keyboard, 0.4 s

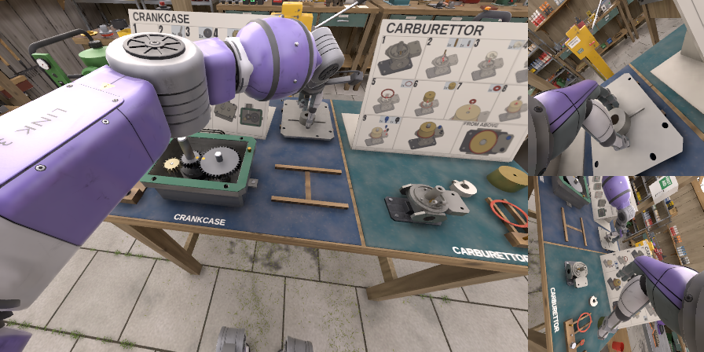R 413 111 109, 35 91 23, -54 0 84, 96, tips 15 -12 123, 21 106 124, 4 106 125, -13 107 122. L 140 316 501, 0 100 0, -13 0 -99, 63, tips 15 -8 125, 23 -86 125, 6 -86 126, -10 -40 66. Base. Camera 353, 0 77 63, 100 0 0

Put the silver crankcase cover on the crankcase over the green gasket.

L> f2 w1 x7 thumb 0 -3 0 index 0 5 0 middle 0 5 0
